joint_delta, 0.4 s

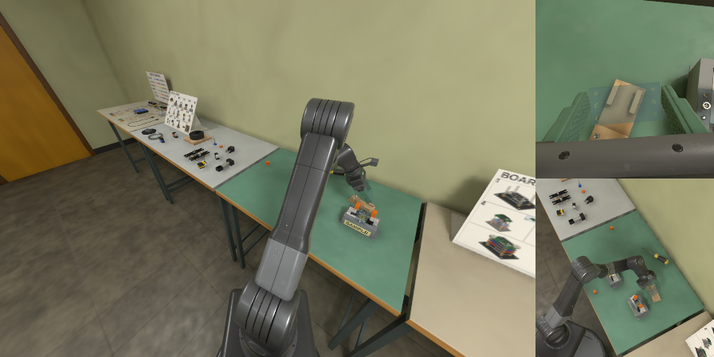R joints 27 48 79 -50 59 -65, 503 -436 86, -23 -62 -75, -92 38 -4, 75. Torso joints 443. Base. Camera -81 0 618, 79 1 -61, 1 -100 0

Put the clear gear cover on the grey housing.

R496386702277263442490 B500500500
